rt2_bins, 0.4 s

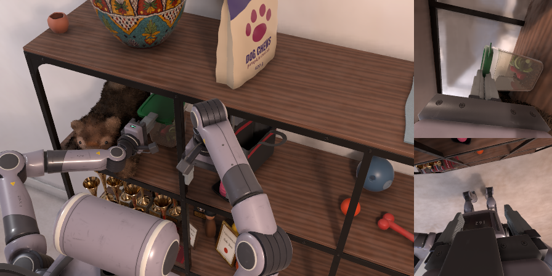R 328 -96 311, 0 0 -100, 0 -100 0, 94. L 646 248 152, 100 -4 0, 0 1 -100, 6. Camera -365 -414 1151, 67 31 -67, 42 -91 -1

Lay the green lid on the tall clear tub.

0 128 128 128 128 128 128 0 128 128 128 128 128 128 255
